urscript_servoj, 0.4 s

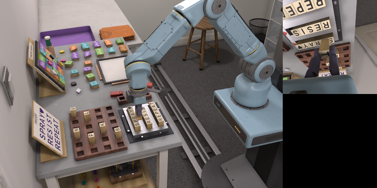R joints -7 35 4 94 -19 59 -4, 594 93 94, 0 0 -100, 0 100 0, 20. Torso joints 505. Base. Camera 779 939 794, -18 -79 -58, -97 25 -3
servoj([-0.1253, 0.6153, 0.0694, 1.6361, -0.3281, 1.0382, -0.0699])
rq_move(183)
set_torso([0.505])
set_base([0.000, 0.000, 0.0000])

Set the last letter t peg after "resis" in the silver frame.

servoj([-0.1476, 0.5941, -0.0477, 1.6839, -0.2315, 1.0057, 0.2534])
rq_move(253)
